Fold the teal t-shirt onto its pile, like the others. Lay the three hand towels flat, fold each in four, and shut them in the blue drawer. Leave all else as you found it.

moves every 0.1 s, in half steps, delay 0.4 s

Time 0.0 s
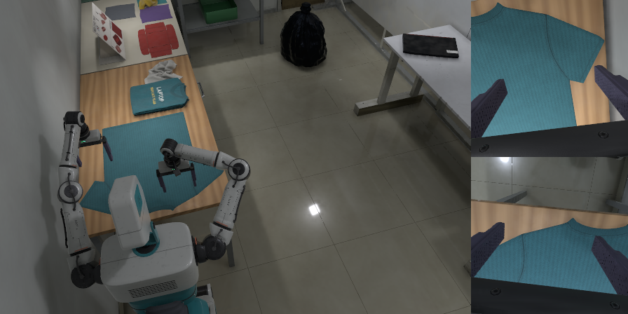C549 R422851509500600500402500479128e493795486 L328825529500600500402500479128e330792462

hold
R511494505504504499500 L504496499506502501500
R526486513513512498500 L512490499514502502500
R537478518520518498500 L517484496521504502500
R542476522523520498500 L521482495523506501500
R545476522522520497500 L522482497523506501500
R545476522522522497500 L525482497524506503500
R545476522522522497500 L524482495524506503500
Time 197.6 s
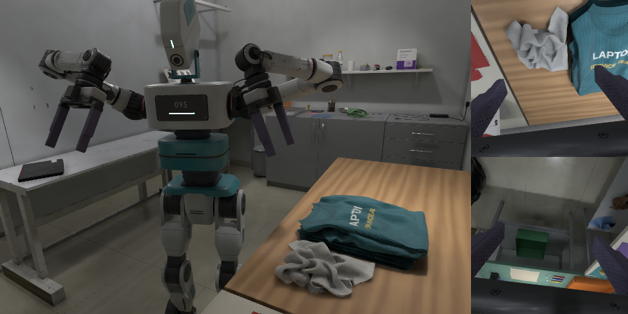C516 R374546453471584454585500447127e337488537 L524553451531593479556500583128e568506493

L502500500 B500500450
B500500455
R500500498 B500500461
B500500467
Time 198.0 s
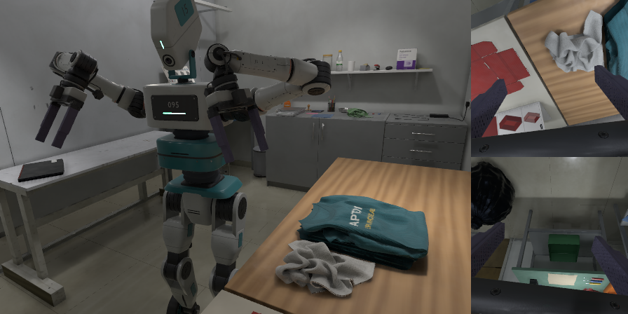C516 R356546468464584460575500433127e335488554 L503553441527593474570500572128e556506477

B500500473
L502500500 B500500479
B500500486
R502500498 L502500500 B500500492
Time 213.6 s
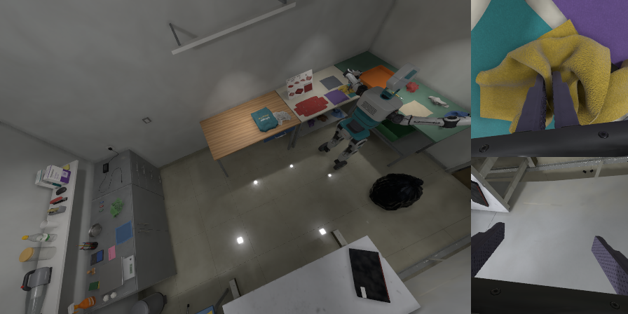C561 R948844404477564427597517484127e895826467 L841960735500600500405499531010e783861699

R385504443485548485500e485510476
R403506460488540490500e487510484
R424508472490532494500e492506489
R448506482492522497500
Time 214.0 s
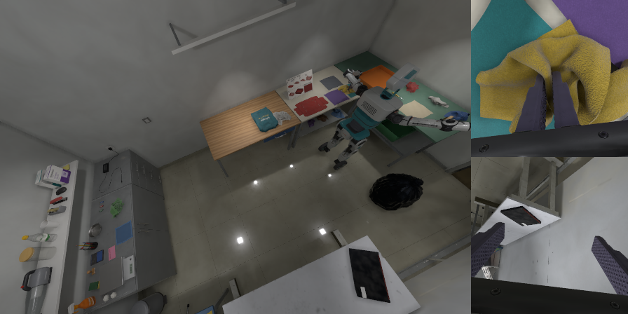C561 R918839380456563436578490438127e890827460 L841960735500600500405500531010e783861699

R470504491496512497500
R487502498497506499500
hold
hold
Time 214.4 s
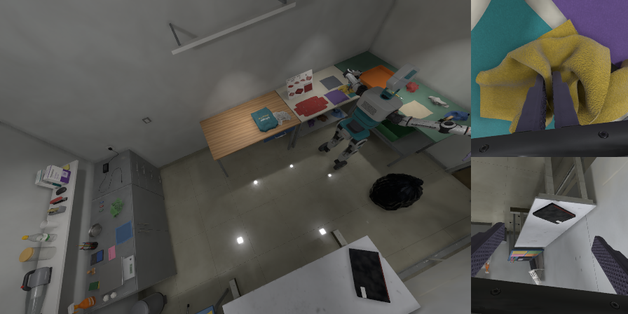C561 R898841372444562445557481420127e887829457 L841960735500600500405500531010e783861699

hold
hold
hold
R500498500e509498509
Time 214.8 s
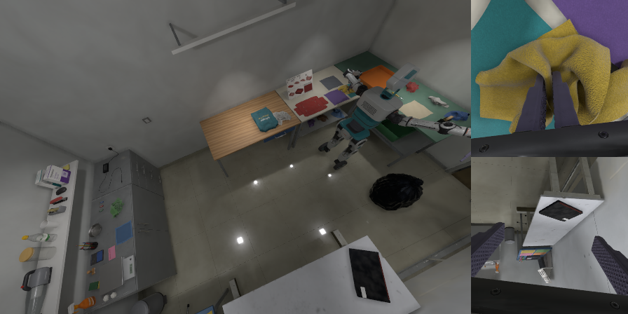C561 R896841371442562447553479418127e886830455 L841960736500600500405499531010e783861699

hold
R501498502
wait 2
R500500500500500500460
R500500500500500500460
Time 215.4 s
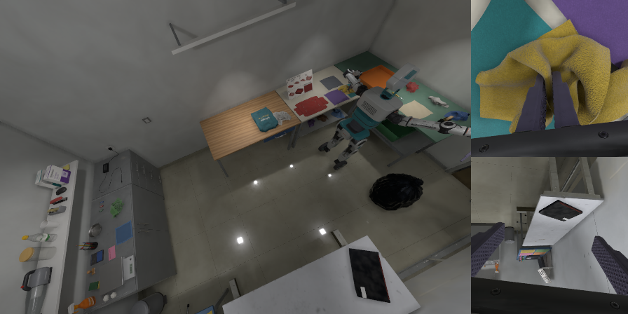C561 R896841371442562447553479418127e887830456 L841960735500600500405499531010e783861699

R500500500500500500460
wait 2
R500500500500500500460
R500500500500500500460
R500498500500500500460
R500498500500500500460
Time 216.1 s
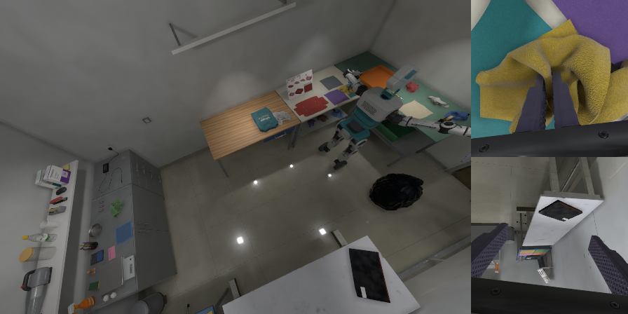C561 R896841371442562447553479418096e887830457 L841960735500600500405499531010e783861699

hold
R500500500500500500473
hold
hold
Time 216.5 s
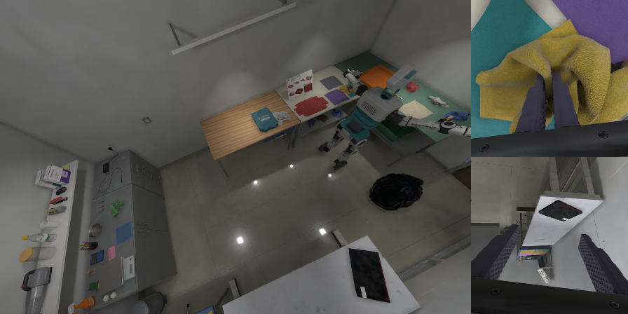C561 R896841371442562447553479418087e887829457 L841960735500600500405499531010e783861699

hold
hold
hold
hold
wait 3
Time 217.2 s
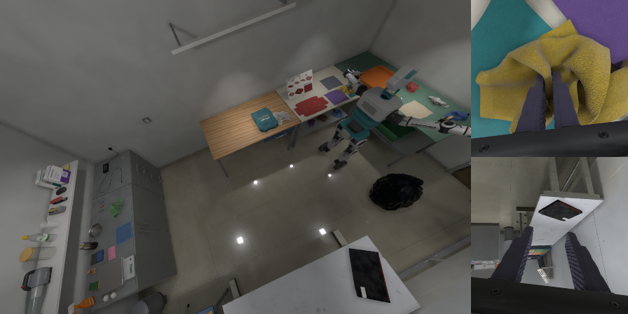C561 R896841371442562447553479418047e888829457 L841960735500600500405499531010e783861699

R501500502
R507502501502498499500
R519504501502492499500e496500493
R532504506504488498500e494502492
R545506508504484498500e497502495
R557510511504478498500
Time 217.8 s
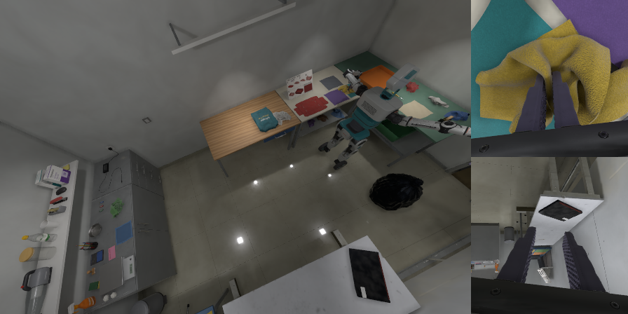C561 R896841371442562447553479418040e888829457 L841960735500600500405499531010e783861699

R569512516505474497500
R580514524509470495500
R591516536510464497500
R597518547510460497500
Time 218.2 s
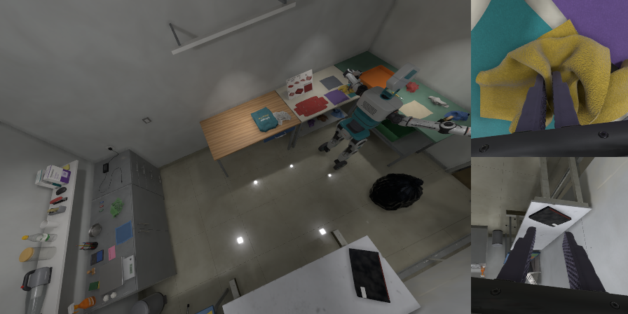C561 R904842372449564442561480424040e887830456 L841960736500600500405500531010e783861699

R599520556512458498500e493498499
R602520571513454500500
R600522588513450500500
R594526602514448502500
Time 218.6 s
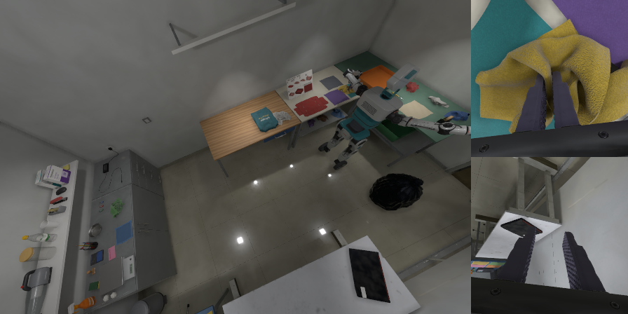C561 R923845379465568435578483440040e886831455 L841960736499600500405499531010e783861699

R584528614515446503500e492504493
R572530625514444506500e494502492
R560528636514442509500e492504493
R547526647514442509500e495502496
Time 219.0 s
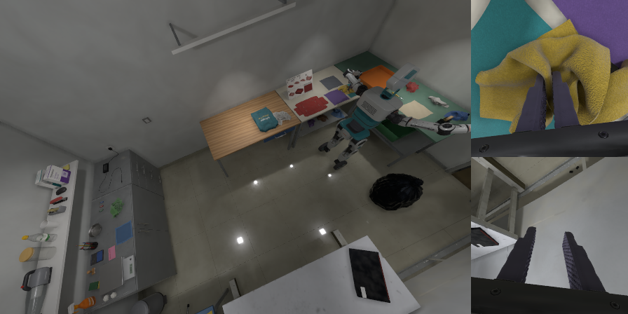C561 R947851399492575434596488475040e885832453 L841960735499600500405499531010e783861699

R539518665510440506500e498494501
R532504686507438505500e504482512
R520496706505436504500e510468524
R502502720500436504500e512460532
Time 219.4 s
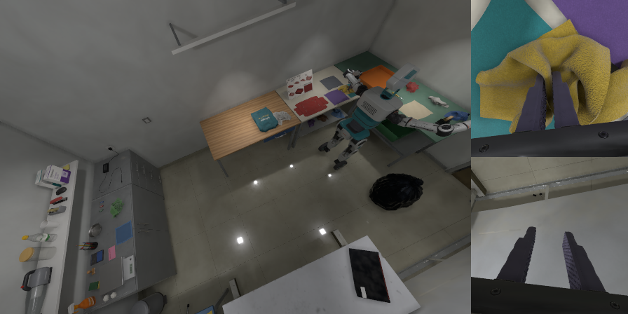C561 R959856424511580441599494511040e884833452 L841960735500600500405499531010e783861699

R484512725499432507500e517462536
R471524725500424509500e523470540
R461532723501416511500e527480538
R452536710502414508500e530492536
